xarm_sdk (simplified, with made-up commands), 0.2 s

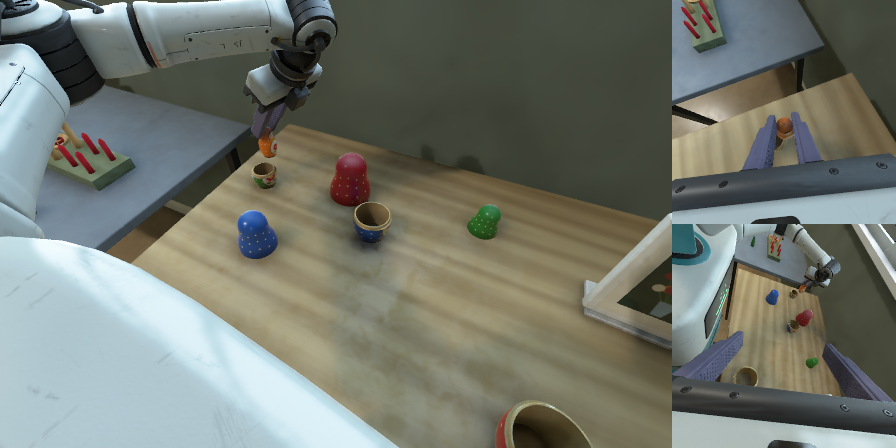R 270 -146 410, 25 74 -62, 94 -4 34, 128. L 522 473 125, 6 57 -82, 99 -10 0, 25. Base. Head 33 48. Camera 136 43 448, 56 36 -75, 55 -84 0
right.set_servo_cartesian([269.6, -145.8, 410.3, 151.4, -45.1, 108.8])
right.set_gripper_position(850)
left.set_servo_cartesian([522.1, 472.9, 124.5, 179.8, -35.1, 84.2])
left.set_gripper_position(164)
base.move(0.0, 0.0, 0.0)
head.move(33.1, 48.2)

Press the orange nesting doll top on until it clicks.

right.set_servo_cartesian([269.8, -146.0, 410.1, 151.4, -45.1, 108.7])
left.set_servo_cartesian([506.5, 470.4, 125.2, 180.0, -34.9, 75.7])
left.set_gripper_position(79)
head.move(32.9, 48.2)
